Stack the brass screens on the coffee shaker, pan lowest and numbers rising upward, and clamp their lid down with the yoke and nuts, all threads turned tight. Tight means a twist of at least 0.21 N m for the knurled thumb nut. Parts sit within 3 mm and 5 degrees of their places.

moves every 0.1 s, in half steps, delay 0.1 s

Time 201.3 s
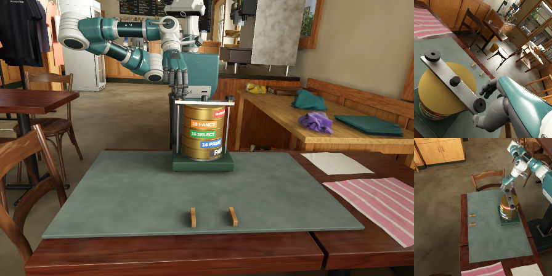C519 R478538466499600501546501411046t515516624i524577625m506577625r490540566l479539560e382499490

R500498500500402498500
R504498500500402498500
R504498500500402498500
R502498502500400498500e510516482
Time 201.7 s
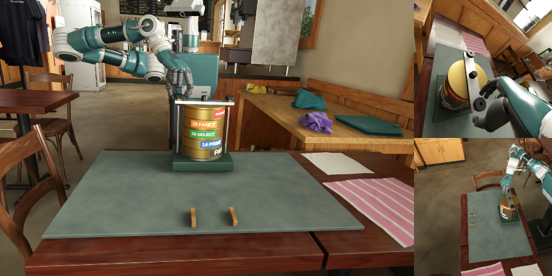C519 R477537466499600500590501456046t515516624i524577625m506577625r490540566l479539560e378505493

R502498502502398498500
R502498502500398498500
R502500502500398500500e549502451
R502500502500398500500
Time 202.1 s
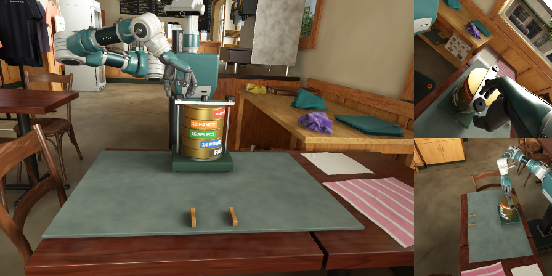C519 R477537466499600500596501528046t515516624i524577625m506577625r490540566l479539560e383508486

R502498502500398500500
R502500502500398500500e575498448
R502500504500400502500
R502500504500432502500
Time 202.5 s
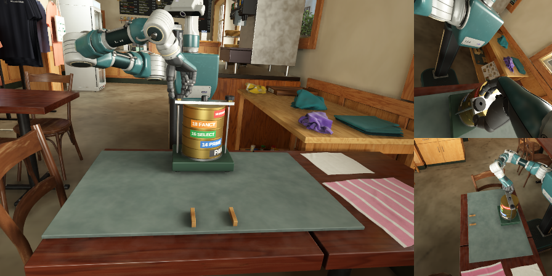C519 R478537466501600499542500591046t515516624i524577625m506577625r490540566l479539560e401507472

R502500502500472502500
R498498502
hold
Rt500502500i500499500m501499500
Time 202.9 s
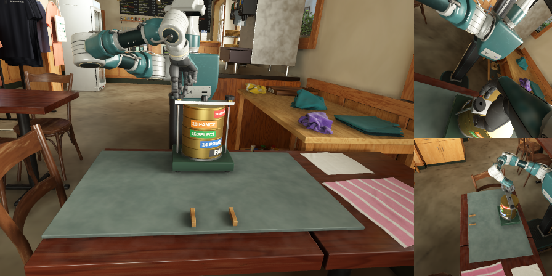C519 R477537466500600500521500598046t515516624i524577625m506577625r490540566l479539560e404508470

Rt500505500i500495500m501496500
hold
Rt500504500i500496500m500496500
Rt500504500i500496500m500496500
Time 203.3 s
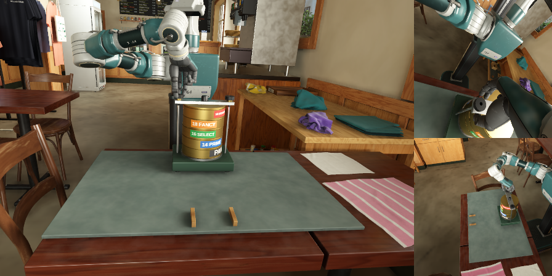C519 R477537466500600499522501598039t515520624i524573625m507574625r490540566l479539560e404508470

Rt500504500i500496500m500496500
Rt500504500i500496500m500496500
Rt500504500i500496500m500496500
Rt500504500i500501500m500496500
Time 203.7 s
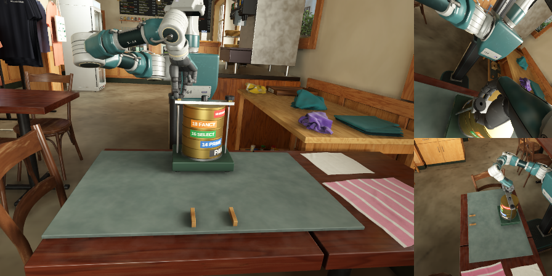C519 R477537466500600499522501598031t515524624i524569625m507569625r490540566l479539560e404508470

Rt500504500i500501500m499500500
Rt500502500i499498500m500499500
Rt501512497i499492499m499494498r500500498l500500498
Rt502520494i499488497m500489496r500500497
Rt502521493i499488497m500489496l501500497
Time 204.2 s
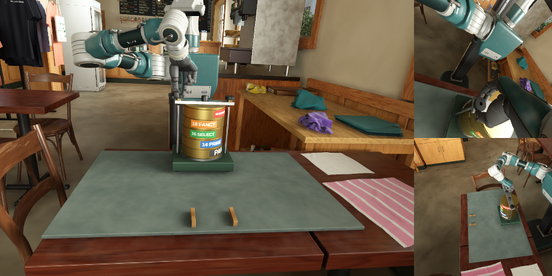C519 R477537466500600499522501598026t515527624i524568626m506568625r490540565l479539559e404508470

Rt502522493i498487497m500488496r500500497
Rt502522493r500500497l501500497
R502500504500502500500
R502500502500524500500t503523492i499487496r500500497l500500498e480496511
R500500502500552500500t503524492r500500497l500500498
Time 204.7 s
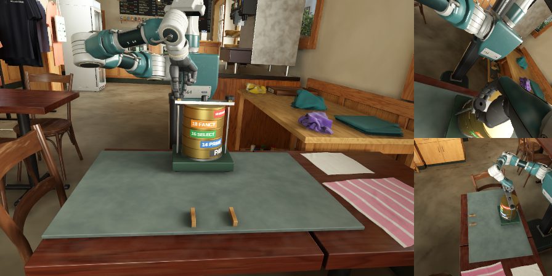C519 R478537466500600500524500597024t515528624i524567626m507566625r491540561l479539555e404508470

R500500502498566500500t504525491i498487496m499487495l500500498
R502500502498568500500r500501497l500501498
R504500502500548500500t509524492
hold
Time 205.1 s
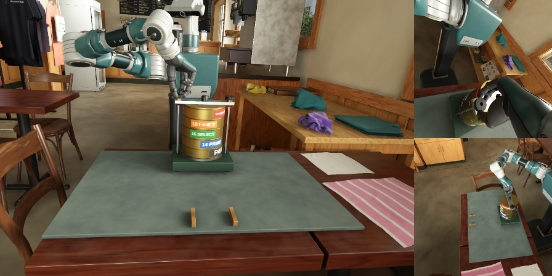C519 R477537466499600500564501576023t509529623i525566625m507567625r491541558l479540553e395508476

Rt512524492r499501499l500501499
hold
R504500502498504500500t513524491r499501499e494494506
R504500502498524500500e478496517
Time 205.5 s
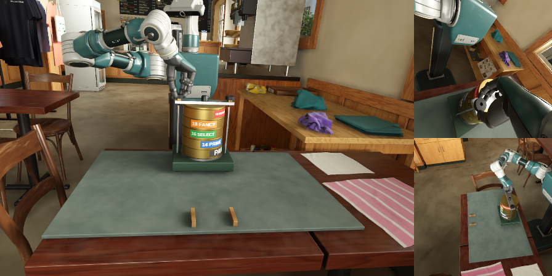C519 R477537466499600500567500574023t509529624i525565625m507567625r490542557l479541551e393508477

R502500502498552500500t514525491i497488496r500502499l500501499
R502500500500568500500
R502500500500570500500
R502500500498548500500e467498531
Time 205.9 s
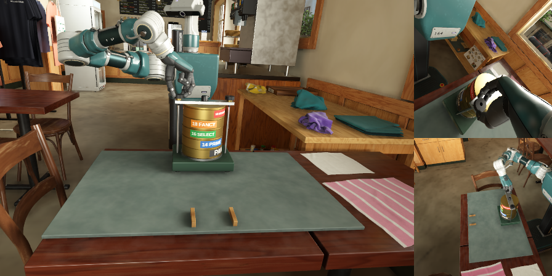C519 R477537466499600500590501544023t512528624i525565625m506566625r490543556l478542551e387508482

hold
R504500500500506500500t513526491
hold
hold
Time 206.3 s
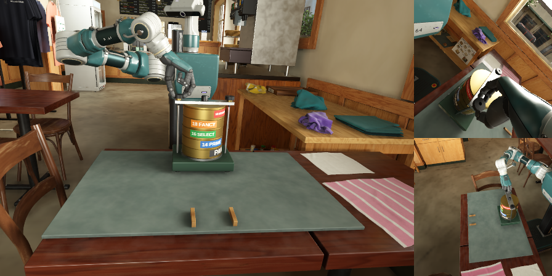C519 R478537466499600500595501530023t514528624i525566625m506564624r490543556l478542551e384507485

R500500506498518500500
R500500506498532500500
R500500506500524500500i497486496m500492497
hold
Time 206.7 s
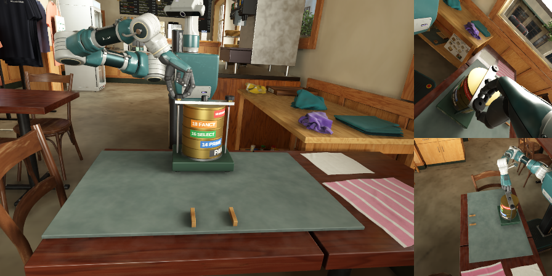C519 R478537466500600500598500517022t513528624i525566625m506564624r490543556l478542551e382508487

R502500506500504502500
Rt514526491m499491496
hold
R502500506500500500500t515530488i496483494m499489495
Rt515536484i496480493m500486494
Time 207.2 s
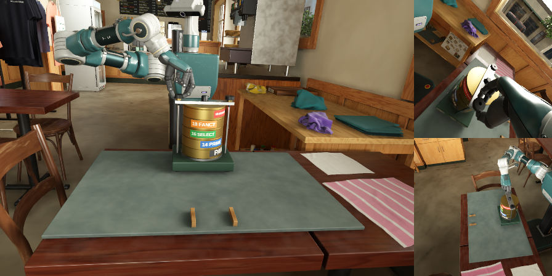C519 R478537466499600500599501515022t512528624i525567625m506564624r490543556l478542551e381507488

R502500506500504500500t515537483i496479492
R502500506500518500500
R500500506500532502500
R500500506500540502500
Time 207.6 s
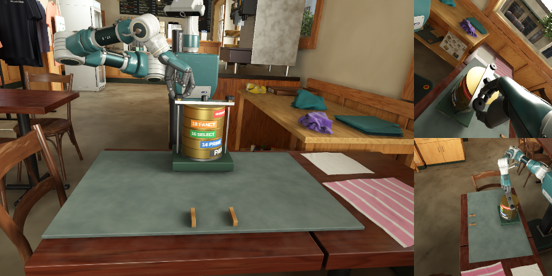C519 R478537465500600500599500511022t512528624i525566625m507564624r490543556l478542551e380508489

R502500506500540500500t518537483m498485493
R502500508500526500500
Rt519536483i496478492m499490495
hold
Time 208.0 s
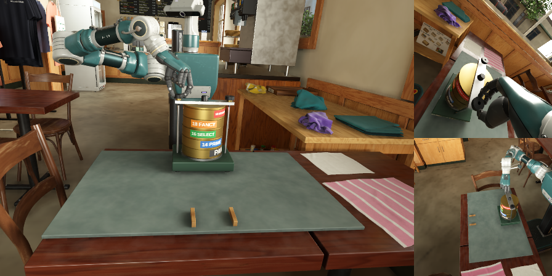C519 R477537465500600500599500486018t511530623i524567625m505559623r490543556l478542551e378507491

Rm501493497
Rt514527489i497483494m501495498
Rt506510498i499494499m500498500
Rt500499500i500501500m499500500
Rt500499500m499501500
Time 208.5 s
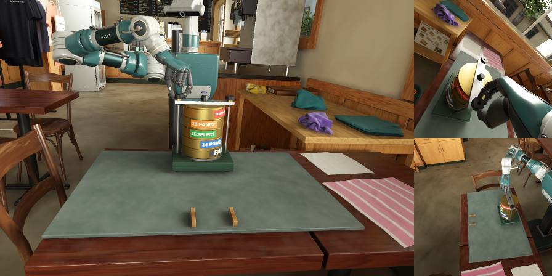C519 R477537465500600499599500485019t510530624i524567625m505560623r490543556l478542551e378507491

R502500510t502499500i500502500m500502500
Rt503499500i500503500m500502500
Rt504494500i500506500m500506500r500499501l500499501
Rt505488500i500510500m501515501r500499502l501497503
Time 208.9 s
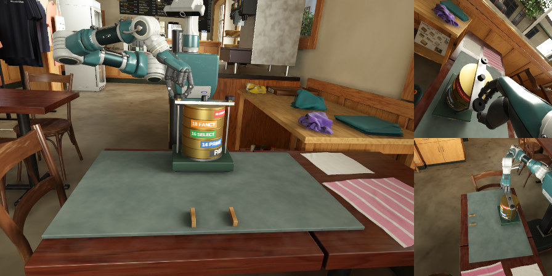C519 R478537466500600500599500485026t509526624i524570625m504563624r490543556l478542551e378507491

Rt506487500i500508500m502517501r500498506l500499504
Rt503493501i500503500m502512501r500499504l501498504
Rt501499501m501503501r500498506l500499505
Rr500499505l500500503
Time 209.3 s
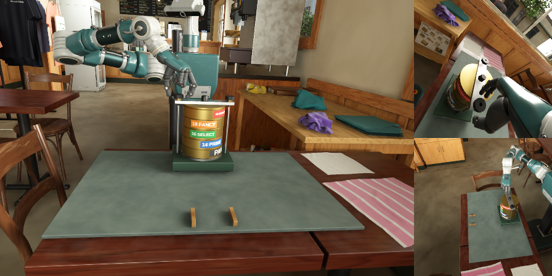C519 R478537466500600500599500485050t515514624i524578625m506579625r490541561l478540555e378507491

Rt500502500m500498500l500500503
Rm500499500
Rr500500501
Rl501500501
hold
R502498504500494500500
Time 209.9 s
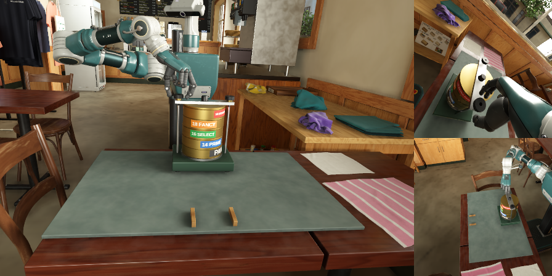C519 R477537466500600500599500485046t515516624i524577625m506577625r490540566l479539559e378507491

R502498504500464500500e508500490
R502500502500434500500
R502500500500418500500
R502500502500414500500e541500459
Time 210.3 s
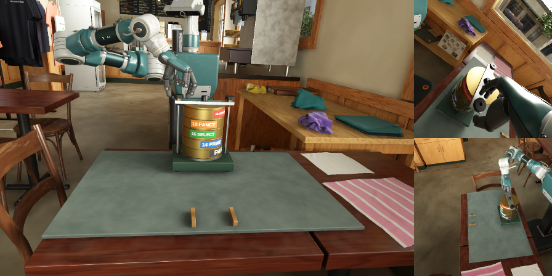C519 R477537466499600500597501526046t515516624i524577625m506577625r490540566l479539559e383508486

R502498504500414500500
R502498504500416500500
R502498502500416500500e559498455
R502496502500420500500
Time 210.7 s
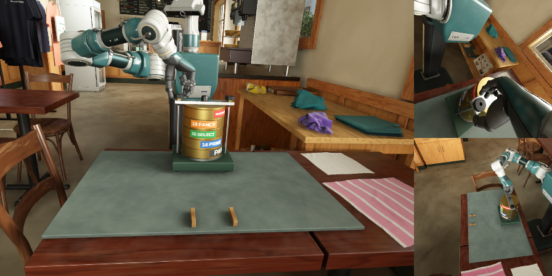C519 R477537466500600499568500573046t515516624i524577625m506577625r490540566l479539559e391508479

R502478502500450502500
R506458504500480502500
R520456507500488502500
R540468509500480500500e548476481
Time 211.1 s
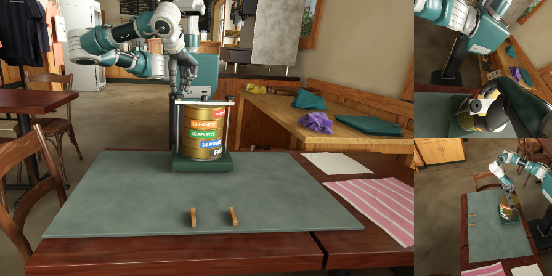C519 R478532466500600499542500591046t515516624i524577625m506577625r490540566l479539559e400505473

R560484510500472500500e569478474
R570494510498466502500e581486470
R572500512500464502500e587492472
R572500514500462500500e587494478
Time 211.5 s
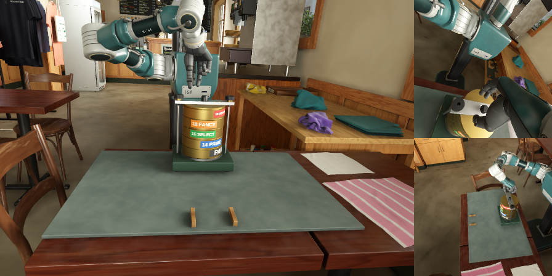C519 R491528468500600499520501598046t515516624i524577625m506577625r490540566l479539559e414501468

R572500514500462500500e590494482
R572498514498462500500e596496486
R572500512498464500500e596498492
R572500512500464500500e594496500
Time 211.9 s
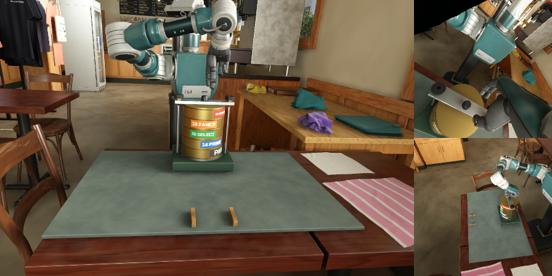C519 R506528470500600499492501600046t515516624i524577625m506577625r490540566l479539559e434499464

R566500512500466500500e590496504
R556504511498472500500e574488510
R538518509498482500500e544496507
R520532505500490500500e520510501
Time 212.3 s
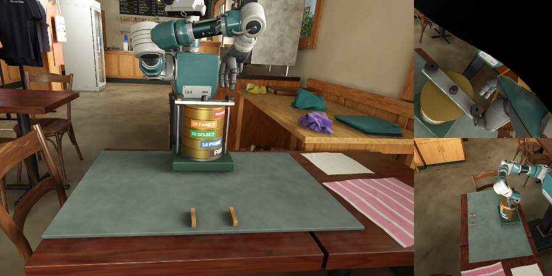C519 R519529472500600499470501595046t515516624i524577625m506577625r490540566l479539559e453498465

R506540502
R502536502
R500520504
hold
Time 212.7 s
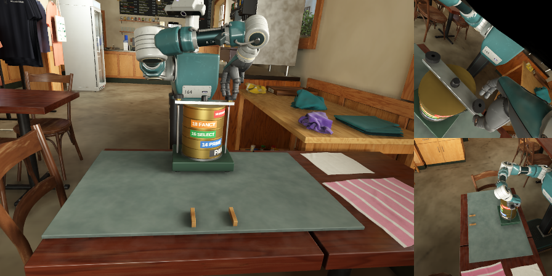C519 R521537472500600500467500594046t515516624i524577625m506577625r490540566l479539559e455501464

hold
hold
Rt500503500i500497500m500497500
Rt500505500i500495500m500495500
R502500502i500495500m500495500
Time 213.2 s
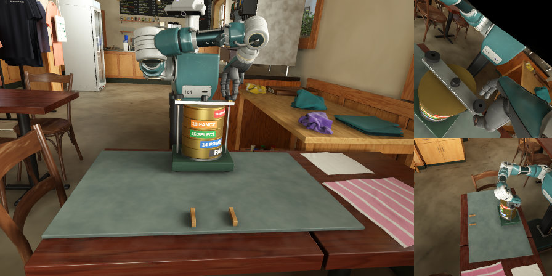C519 R521537472500600500467500594044t515517624i524576625m506576625r490540566l479539559e455501464

Rt500505500i500495500m500495500
Rt500504500i500495500m500495500
Rt500504500i500495500m500495500
Rt500504500i500494500m500495500
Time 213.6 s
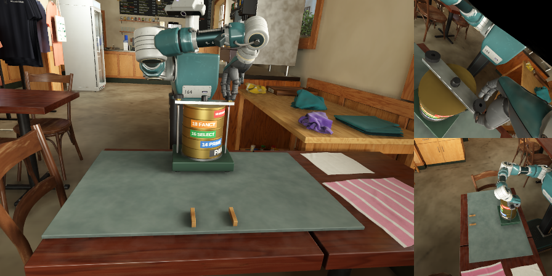C519 R521537472500600500467500594032t515523625i524569626m506570625r490540566l479539559e455501464

Rt500499500i500494500m500495500
Rt500499500i500494500m500495500
Ri499499500m500495500
Rt500503499i499498499m500499499
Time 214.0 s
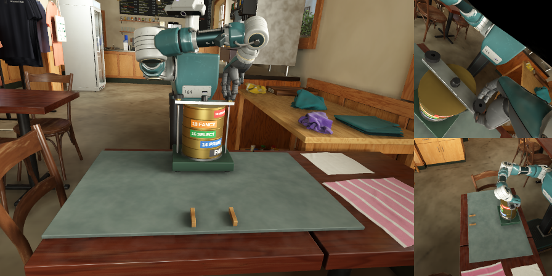C519 R521537472500600500467500594028t515522625i524564626m506564626r490540566l479539559e455501464

Rt501512497i499494498m500497498r500500499l500500499
Rt501519496i499490497m500494497r500500497l500500497
Rm500492497
Rt501516496i498490497r500500497
Rr500500497l501501498
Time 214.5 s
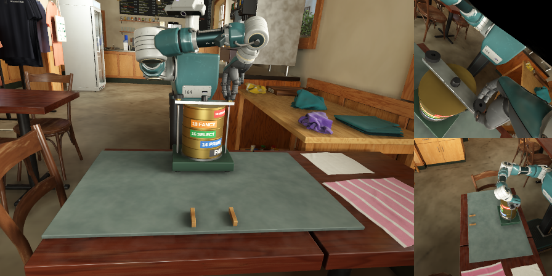C519 R521537472500600500467500594024t515525624i524564626m506564625r490540564l479539557e455501464

Rl501501498
Rr500500497l501501498
Rr500500497l500500498
hold
R502498502498508500500r500501497l500500498
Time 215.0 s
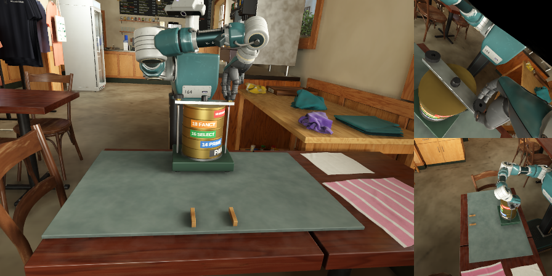C519 R521537472500600500467500594024t515525624i524564626m506564625r490540559l479540554e455501464

R502498500498516500500
R502498500500514498500
Rt503518496i498489497m499491497r499501499l500501499
R502500500500502500500t504520495i498488497m499490496
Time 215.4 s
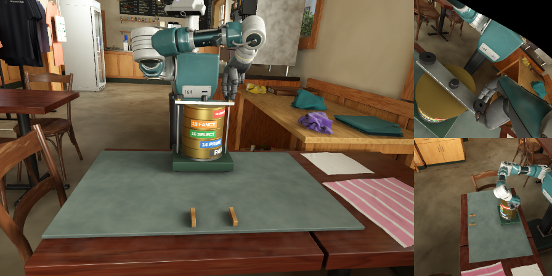C519 R521537472500600500475501597024t513525624i524564626m506564625r490541557l479540552e453501464

Rt505522494i498487496m499488495r499501499
R502500502500506500500r500502499
R502500502498534500500e472494499
R502500500498566500500
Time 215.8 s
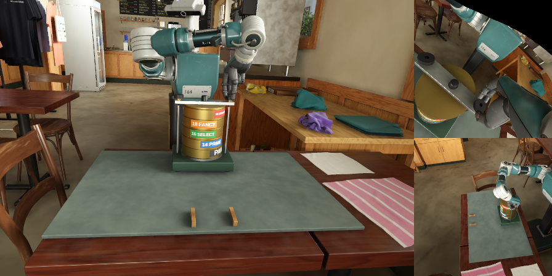C519 R521537472500600500479500598024t513526624i525564626m506564625r490542556l478541551e453502463

R502500500498584500500e428492498
R502500500500586498500
R502500500500586498500e420486508
R502500500500582500500t509522494
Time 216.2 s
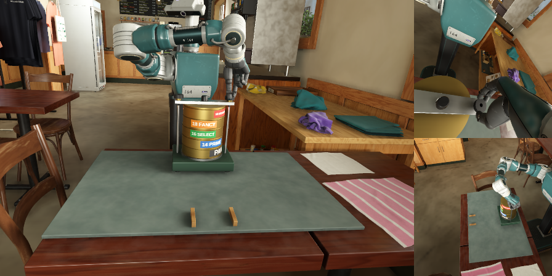C519 R521537472500600500537501593023t511526624i525563626m506565625r490543556l478541551e439500463

R502500500500552500500
R502500500500520498500
Rt511522494i497487496
R502500500498502500500
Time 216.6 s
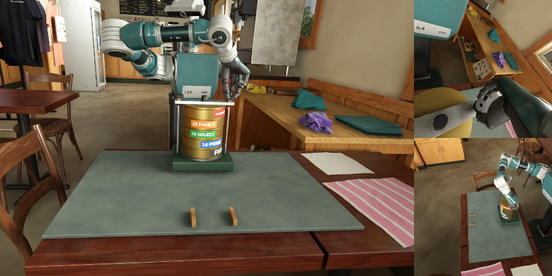C519 R521537472500600500563500578024t511526624i525563626m506565625r490543556l478541551e430498465

R502500500498508500500
R500500500498534500500e472486509
R500500500498562500500t511522493
R498500502498578500500e445460529
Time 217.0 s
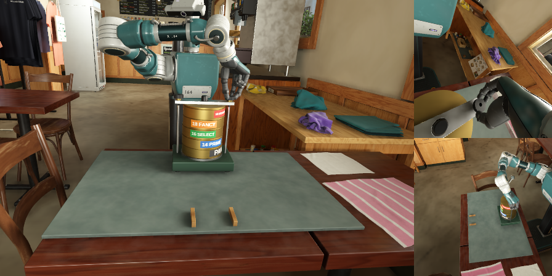C519 R521537472500600499575501566023t511526624i525564626m505563625r490543556l478541551e427496466

R496500502500580500500t513522493i496485495m500490496
R498500502500580500500e461442541
R498500502500576500500
R498500504498548500500
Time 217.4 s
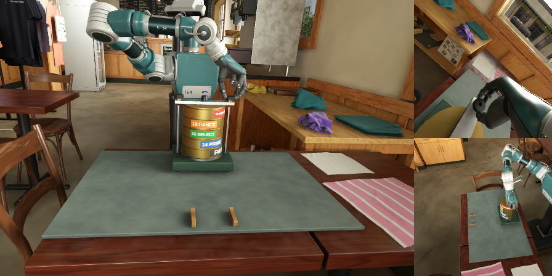C519 R521537471499600500599500515023t511527624i524565626m506563625r490543556l478541551e417487473

R498500504498520500500
Rt515521493i497484494
R498500504500502502500
hold
